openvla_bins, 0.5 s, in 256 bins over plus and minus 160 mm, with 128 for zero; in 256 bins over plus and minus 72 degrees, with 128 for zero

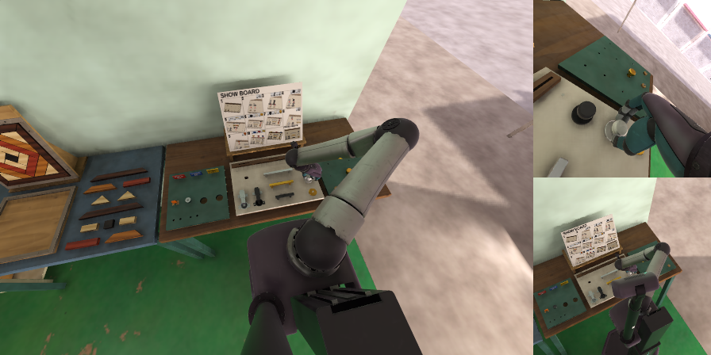R 223 -7 951, 0 49 87, 99 -14 8, 25, tips 15 24 124, 23 63 125, 6 65 125, -10 43 56, -22 42 51. Base. Head -12 60. Camera 1751, 0 -50 -87

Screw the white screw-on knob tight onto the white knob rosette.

129 130 127 129 178 216 27 128 128 128 128 128 128 128 128 128 128 128 128 128 128 128 128 128 128 128 128
